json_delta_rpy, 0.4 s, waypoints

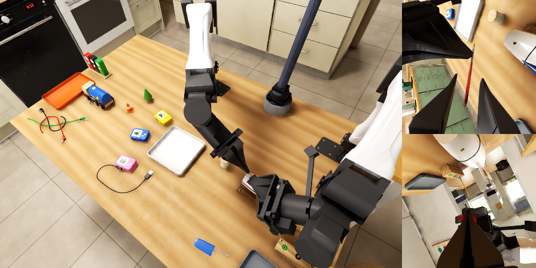R 375 113 155, 6 91 -41, -94 18 28, 1. L 394 159 165, 20 -82 -54, -17 51 -84, 35. Camera 640 259 711, -40 -45 -80, -67 74 -8

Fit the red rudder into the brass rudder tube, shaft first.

{"right": {"position": {"x": 0.0, "y": 0.0, "z": -0.2}, "grip": 0.00}, "left": {"position": {"x": 2.2, "y": -1.0, "z": -1.6}, "rotation": {"roll": -0.1, "pitch": 0.0, "yaw": 0.2}}}
